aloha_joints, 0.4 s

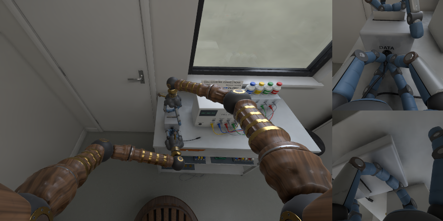R joints 14 71 -100 57 78 -75 117, 790 -52 924, -2 -3 -100, 35 -93 2, 0, tips 0 -8 155, 117 0 177, 0 8 155, -140 -1 163. L joints 20 43 -122 90 -30 -90 -113, 633 -48 876, 94 7 -34, 28 -70 66, 1, tips 0 10 177, 17 -3 176, -5 -11 178, -8 0 177. Torso joints 514. Base. Head 0 50. Camera 110 -1 1754, 64 0 -77, 0 -100 0
[0.351, 0.754, -2.122, 1.566, -0.529, -1.569, -1.976, 0.01, 0.000, 0.010, 0.177, 0.017, -0.003, 0.176, -0.005, -0.011, 0.178, -0.008, 0.000, 0.177, 0.238, 1.243, -1.737, 1.003, 1.366, -1.302, 2.034, 0.00, 0.000, -0.008, 0.155, 0.117, 0.000, 0.177, 0.000, 0.008, 0.155, -0.140, -0.001, 0.163, 0.514, 0.000, 0.000, 0.000, 0.001, 0.874]

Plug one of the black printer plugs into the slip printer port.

[0.346, 0.763, -2.104, 1.547, -0.514, -1.546, -1.979, 0.00, 0.000, -0.010, 0.163, -0.012, 0.000, 0.157, 0.000, 0.022, 0.153, 0.022, 0.000, 0.153, 0.231, 1.230, -1.742, 0.981, 1.358, -1.283, 2.021, 0.02, 0.000, -0.012, 0.161, 0.116, 0.000, 0.177, 0.000, 0.011, 0.159, -0.130, 0.000, 0.171, 0.513, 0.000, 0.000, 0.000, 0.002, 0.874]
